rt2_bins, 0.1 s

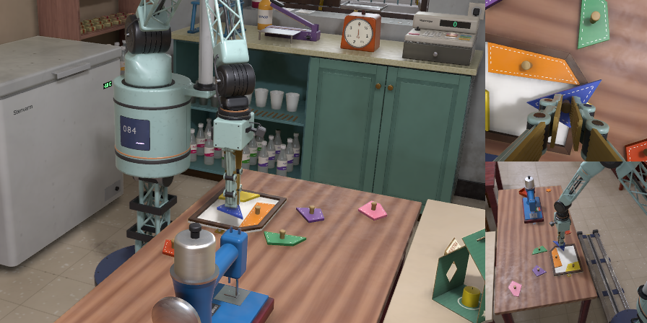R 551 566 88, 1 2 -100, 100 8 1, 14. Camera 2113 1201 851, -87 -34 -36, -38 93 4

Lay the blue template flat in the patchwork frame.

0 126 115 123 128 128 143 255
